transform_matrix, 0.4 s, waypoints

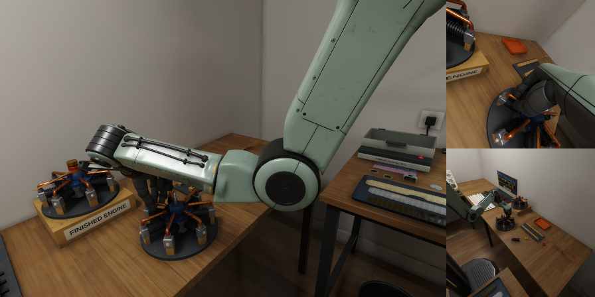R 585 96 90, 0 -4 -100, 44 -90 4, 3, tips 20 44 149, 30 66 150, 8 66 149, -13 52 67. Base. Camera 52 380 475, 62 -68 -38, -75 -66 -5
matrix: 0.899 0.437 0.000 0.585 0.437 -0.899 -0.039 0.096 -0.017 0.035 -0.999 0.090; gripper: 0.003; thumb: 0.020 0.044 0.149; index: 0.030 0.066 0.150; middle: 0.008 0.066 0.149; ring: -0.013 0.052 0.067
base: 0.000 0.000 0.000

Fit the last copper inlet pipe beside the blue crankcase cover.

matrix: 0.899 0.437 0.002 0.585 0.437 -0.899 -0.038 0.096 -0.015 0.035 -0.999 0.088; gripper: 0.004; thumb: 0.020 0.042 0.149; index: 0.030 0.067 0.150; middle: 0.008 0.067 0.150
